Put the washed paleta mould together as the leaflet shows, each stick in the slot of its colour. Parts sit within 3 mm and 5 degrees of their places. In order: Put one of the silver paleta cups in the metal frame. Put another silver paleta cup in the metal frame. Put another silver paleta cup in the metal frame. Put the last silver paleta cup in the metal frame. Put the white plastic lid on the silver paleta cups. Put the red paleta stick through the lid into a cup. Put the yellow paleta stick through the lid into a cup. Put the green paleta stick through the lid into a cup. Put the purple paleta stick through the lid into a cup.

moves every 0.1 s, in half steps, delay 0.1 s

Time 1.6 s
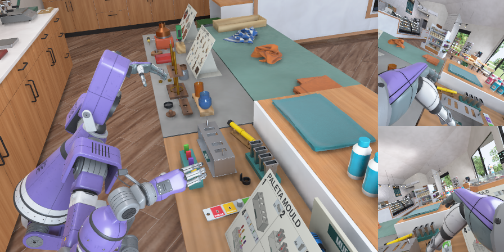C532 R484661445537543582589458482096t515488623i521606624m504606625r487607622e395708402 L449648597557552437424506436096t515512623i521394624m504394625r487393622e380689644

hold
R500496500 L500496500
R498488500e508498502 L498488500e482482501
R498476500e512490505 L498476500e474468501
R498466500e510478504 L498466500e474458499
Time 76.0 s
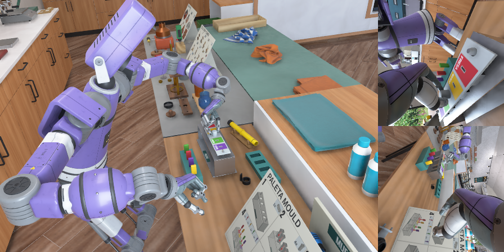C532 R496673421562577485523500597019t515523624i515571626m506543574r490541566e391630392 L513697555521571433595500531009t515471624i515437626m507456565r490458558e467640626

Lt500502500i500498500
Lt500502500i500497500
Lt500504500i500494500m500500502r500501502
Lt500502500i500496499m500501505r500501505
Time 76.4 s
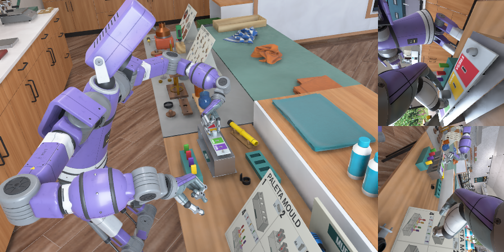C532 R496673421562577485523500597019t515523624i515571626m506543574r490541566e391630392 L513697555521571433595500531012t515473625i515435626m507456564r490458557e467640626

Lr500501505
Lm499500506r500501505
Lm499500505r500501504
Lm500500504
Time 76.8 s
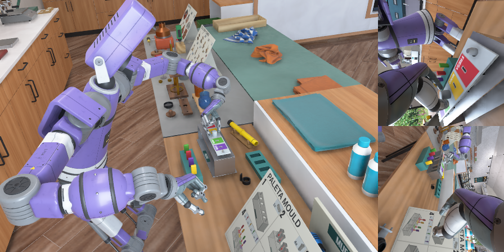C532 R496673421562577485523500597019t515523624i515571626m506543574r490541566e391630392 L513697555521571433595500531016t515475625i515431625m507457569r490459563e467640626

Lm500500502r500500502
Lm500500502
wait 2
Rt500497501i501505501m500500505
Rt500486502i502516502m499504521
Rt500474501i504526501m498525543
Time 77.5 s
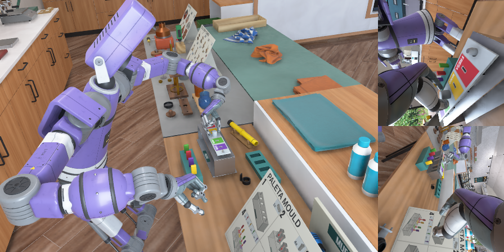C532 R496673421562577485523500597020t515522625i515572626m506543575r490541566e391630392 L513697555521571433595500531016t515475625i515431625m506457574r490460566e467640626

Rt500470498i505528498m499555545
Rt500478496i506519496m500553528
Rt500489497i505509497m502538507
Rm502517500
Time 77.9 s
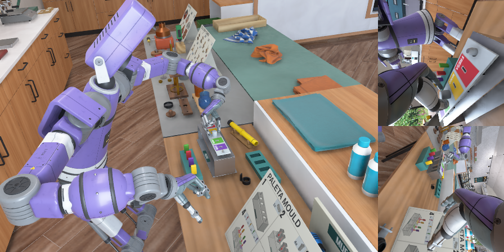C532 R496673421562577485523500597089t515492624i520601626m505590626r490541566e391630392 L513697555521571433595500531016t515475625i515431625m506457574r490460566e467640626

hold
Ri501504499m500503500
hold
hold
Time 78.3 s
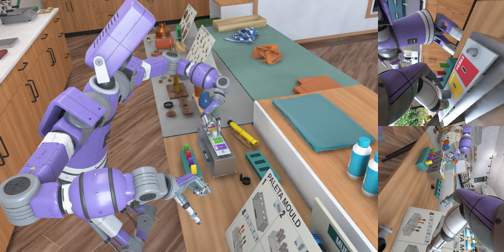C532 R496673421562577485523500597096t515488623i523602625m507606626r490541566e391630392 L513697555521571433595500531016t515475625i515431625m506457574r490460566e467640626

hold
hold
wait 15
R499500520t500507502i500497501m500498500 L500480500
R499502543500498500500t500513502i500492501m500492500 L501458502
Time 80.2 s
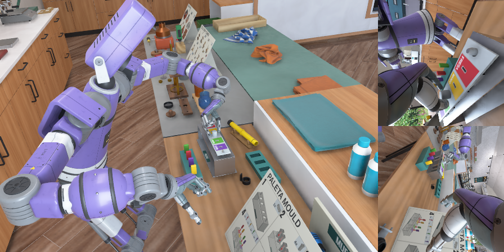C532 R496673421562577485523500597096t515488623i524605625m506606625r490541566e391630392 L513697555521571433595500531016t515475625i515431625m506457574r490460566e467640626

R501504568500494500500t500516501i500488501m500488500 L505448512500494500500
R506506588500490502500m500488500 L511446523500486500500
R510508598501486502500t500509499i500496498m500488500 L517448537502476500500
R512510600501482502500t500510500i500494499m500488500 L524448552504466501500
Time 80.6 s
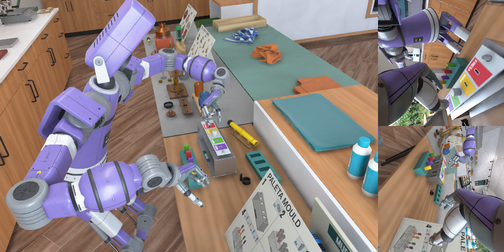C532 R496674434562577487519501598075t515504625i524592627m506595625r490541566e395633391 L514687557525571434594500535016t515475625i515431625m506457574r490460566e464637629

R509510601501482502500t500514500i500491499m500488500 L525452558501464502500
R507512601501482502500t500513500i500489500m500488500 L526458558501464502500
R507514603501480502500t500510500i500488500m500488500e574536517 L530462561502462500500
R504516598500480502500t500509500i500488500m500488500 L528462559502462500500
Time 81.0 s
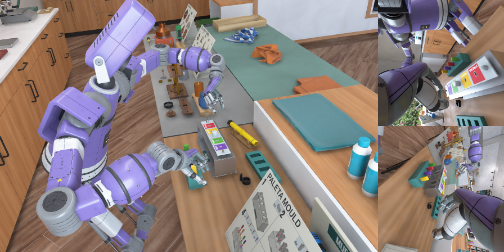C532 R498676457562579496506500600049t515518624i524583625m506580625r490541566e409643393 L520677570540573444581500558016t515475625i515431625m506457574r490460566e455632634

R500516599500480502500t500508500i500488500m500489500 L528464559501462502500
R496516598501482502500t500502500m500495500 L530464561501464502500
R493516599501482502500t500503500i500495500m500497500 L533466566503464503500
R489518598500484502500t500501500i500499500 L533466566503462503500
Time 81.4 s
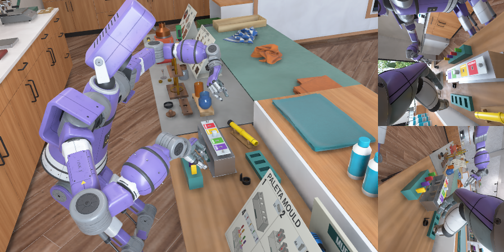C532 R498680481560580506490500600026t515526624i524568625m506567626r490541566e425651399 L528668585554574460559500581016t515475625i515431625m506457574r490460566e449628637

R485520599500484502500t501506499i500498500m500496499r500500498 L536466569501462502500
R481520598500486502500t500501500i500499500m500499500r500499500 L537468573501464502500
R475522597501490502500i500498500r500500501 L540472578502466500500
R470524595 L539474576502472500500
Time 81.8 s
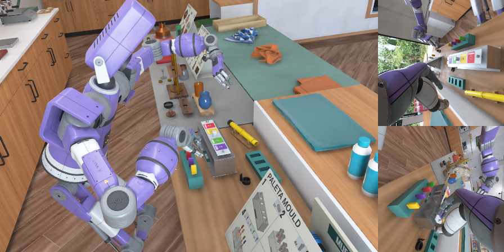C532 R495684503558581512479501598021t515529624i524566625m506564625r490540565e439659409 L536661601561576477535500594016t515475625i515431625m506457574r490460566e446627638

R464524592500498500500 L530484561502482500500
R460528591 L522492543500490500500
R459530580 L511498521
R460532566 L504500507
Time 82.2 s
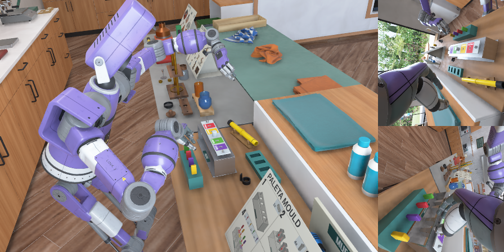C532 R487690523557581513478500598022t515528624i524565625m506565625r490541566e449668423 L542658613562577485523500597016t515475625i515431625m506457574r490460566e449627637

R473532543
R484530521
R495518505
hold
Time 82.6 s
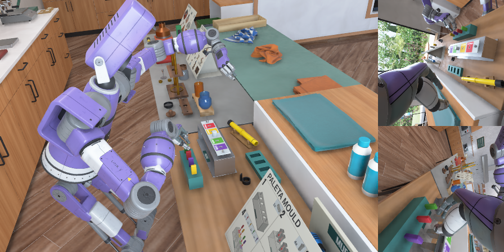C532 R482696531557581512478500598022t515528624i524565625m506565626r490541566e449675432 L542658614563576485524500597016t515475625i515431625m506457574r490460566e449627636

hold
R500500500
R500502500
R502514500500498500500
R502526500
R500530498502498500500
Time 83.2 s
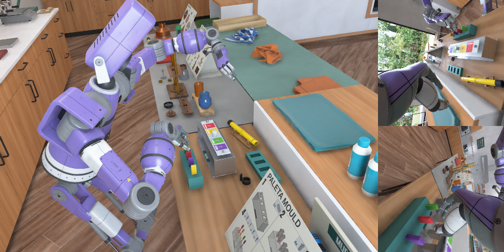C532 R482698531557581513477500597022t515528624i524565625m506565626r490541566e449676431 L542658614563576485523500597016t515475625i515431625m506457574r490460566e449627637

R500530498
R500528500
R500524502
R500514500
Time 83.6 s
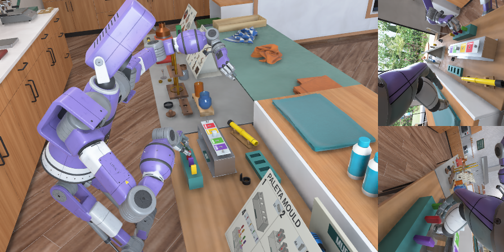C532 R483705531557581514476500597022t515528624i524565625m506565626r490541566e446678431 L542658614563576485524500597016t515475625i515431625m506457574r490460566e449627637

hold
hold
Rt500503500i500497500m500497500
Rt500505500i500495500m500495500
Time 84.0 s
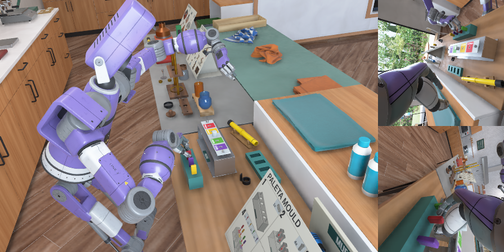C532 R483706531557581514476500597022t515528624i524565625m506565626r490541566e445679431 L542658614563576485524500597016t515475625i515431625m506457574r490460566e449627637

R500502500t500505500i500495500m500495500
Rt500505500i500495500m500494500
R500500500t500503500i500497500m500498500
Rt500505499i500497499m500497499r500500499
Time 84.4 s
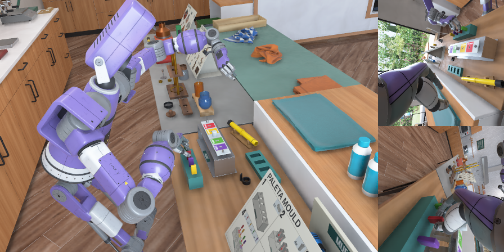C532 R483707531557581514476500597010t515534625i524559626m506559626r490541566e445679430 L542658614563576485524500597016t515475625i515431625m506457574r490460566e449627637

Rt501509497i499495498m500496498r500500497
Rt501509497m500495498
Rr500500497
Rr500500497
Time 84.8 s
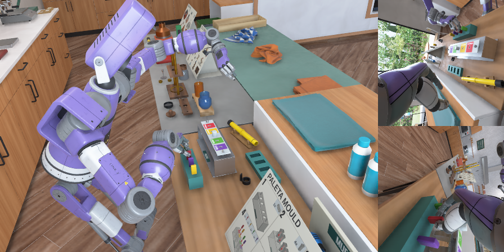C532 R483707531557581514476500597006t515536624i523558625m506558625r490541564e445679431 L542658614563576485524500597016t515475625i515431625m506457574r490460566e449627636

hold
Rr500500497
hold
R500496500r500501497
R500478500t500506498r500501497
R500454500i500497499m500497498
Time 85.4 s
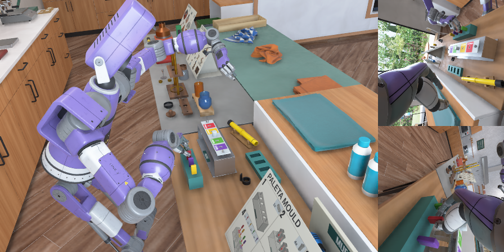C532 R483706531557581514476500597006t515536624i523558625m506557625r490541559e445679431 L542658614563576485524500597016t515475625i515431625m506457574r490460566e449627636

R500430500t500505499m500497499r500501499
R501414502
R504420507m500498499r500500501
R508436517i499498500
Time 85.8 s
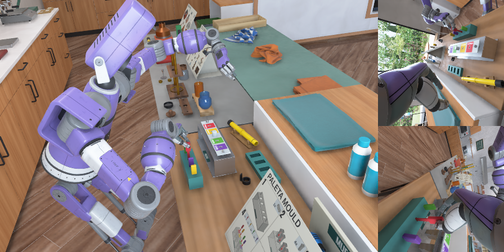C532 R483693531557581514476499597007t515536624i524558625m506557625r490542557e451674431 L542658614563576485524500597016t515475625i515431625m506457574r490460566e449627636

R523444541
R537446565t500505499r500500501
R545452582t500504499
R550456589500498500500
